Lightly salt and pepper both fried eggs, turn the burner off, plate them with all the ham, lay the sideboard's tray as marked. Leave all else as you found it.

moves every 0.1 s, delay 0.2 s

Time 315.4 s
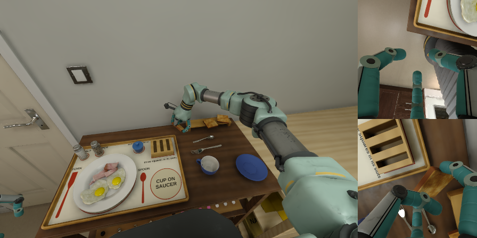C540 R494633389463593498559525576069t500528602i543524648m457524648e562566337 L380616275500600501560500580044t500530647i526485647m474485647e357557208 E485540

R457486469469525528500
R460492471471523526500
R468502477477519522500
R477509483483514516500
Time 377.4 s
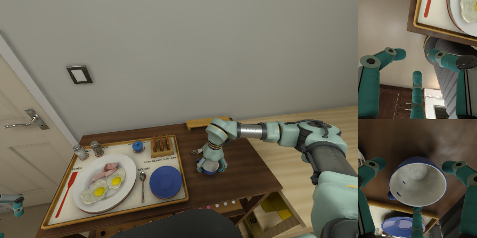C540 R537650343500600500501500400094t500438647i544525647m455526647e603578319 L380616276500600501560500580044t500530647i526485647m474485647e356557209 E485540

Rt500510500i501501500m499501500
Rt500510500
Rt500499500i498499500m502499500
Rt500502499i490494498m511494498
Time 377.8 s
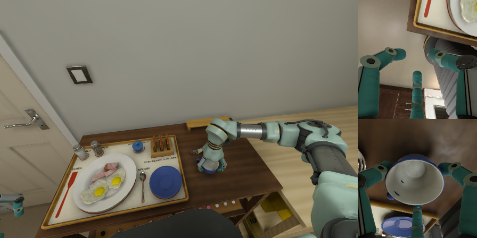C540 R537650343500600500501500400080t500449647i540523647m460523647e602578319 L380616276500600501560500580044t500530647i526485647m474485647e356557209 E485540

Rt500507499i483490497m518490496
Rt500512499i480489496m520489495
Rt500513499i481491496
Ri482491496
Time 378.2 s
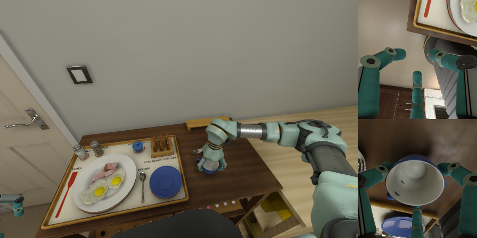C540 R537651342500600500501500400076t500450647i539521646m462521646e603578319 L380616276500600501560500580044t500530647i526485647m474485647e356557209 E485540

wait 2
R500495499
R500491499
R496483498
R490478496
R478474491
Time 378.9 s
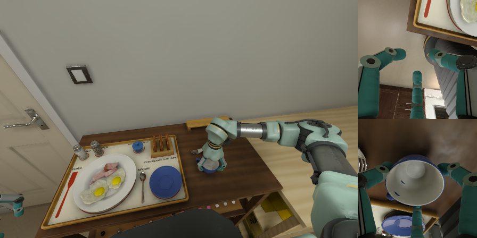C540 R537649342500600500501500400076t500450647i538521646m462521646e602578319 L380616276500600501560500580044t500530647i526485647m474485647e356557209 E485540

R465474487
R451478482
R441484479
R436490476
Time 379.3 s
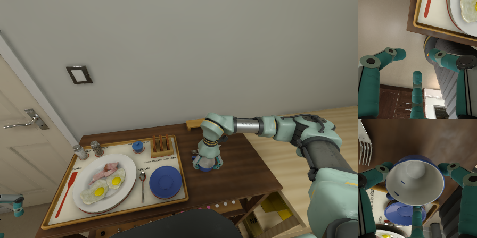C540 R531642340500600500501500400076t500450647i538521646m462521646e599575323 L380616276500600501560500580044t500530647i526485647m474485647e356557209 E485540

R434494476
R434497476
R435499477
R442501479
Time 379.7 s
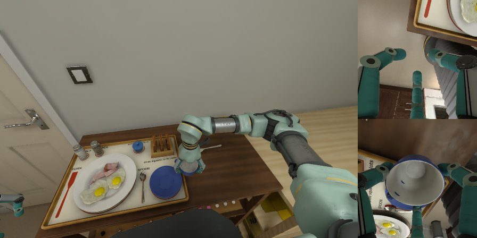C540 R508638332500600500501500400076t500450647i538521646m462521646e581577331 L380616276500600500560500580044t500530647i526485647m474485647e357557209 E485540

R452503482
R468505487500500501500
R481505492
hold
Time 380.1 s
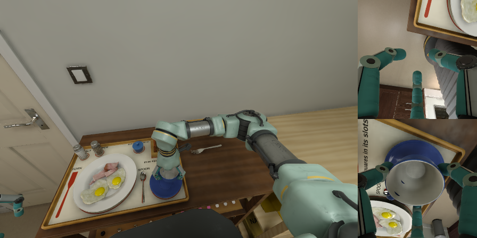C540 R490639326501600500501500400076t500450647i538521646m462521646e560580335 L381616275500600501560500580044t500530647i526485647m474485647e357557209 E485540

R498500498
hold
hold
hold
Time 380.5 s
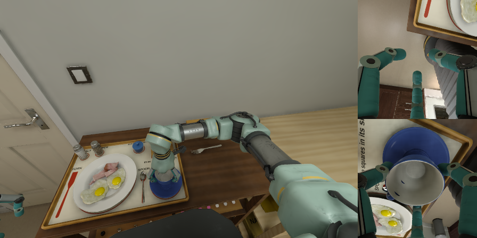C540 R485641324500600500501500400076t500450647i538521646m462521646e555581334 L381616276500600501560500580044t500530647i526485647m474485647e357557209 E485540

R501502499
R502505499
R502510499
R502513499
R502514499
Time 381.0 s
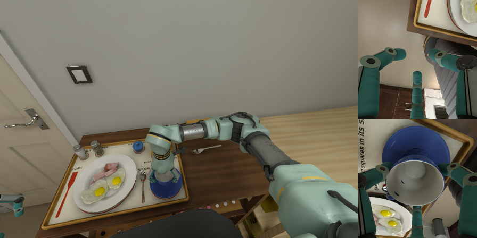C540 R485642324500600500501500400076t500450647i538521646m462521646e555582334 L381616276500600501560500580044t500530647i526485647m474485647e357557209 E485540

R501512500
R501508500i483490496m518489496
R501504499
hold
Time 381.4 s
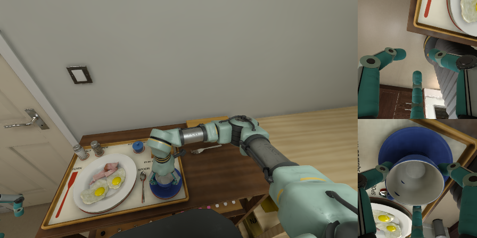C540 R485646324500600500501500400076t500450647i538521646m462521646e555585333 L381616276500600501560500580044t500530647i526485647m474485647e357557209 E485540

hold
hold
Rt500509499i487492497m514492497
Rt500503500i495497500m505497500
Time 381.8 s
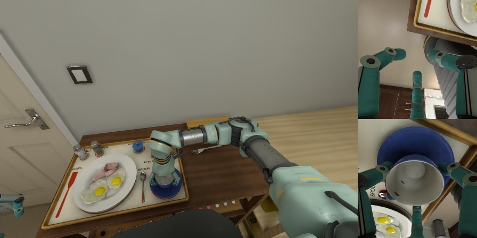C540 R485648324500600500501500400076t500450647i539521646m462521647e555586333 L381616276500600501560500580044t500530647i526485647m474485647e357557209 E485540

Rt500499500i501500500m499500500
R501500500t500498500i502501500m498501500
Rt500497500i503502500m497502500
Rt500496500i503502500m497502500
Rt500493500i509506500m491506500
Rt500497500
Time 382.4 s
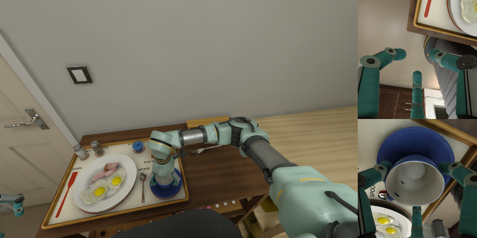C540 R485648325500600500501500400082t500447647i541522647m459522647e555586333 L381616276500600501560500580044t500530647i526485647m474485647e357557209 E485540

hold
hold
Ri501501500
hold
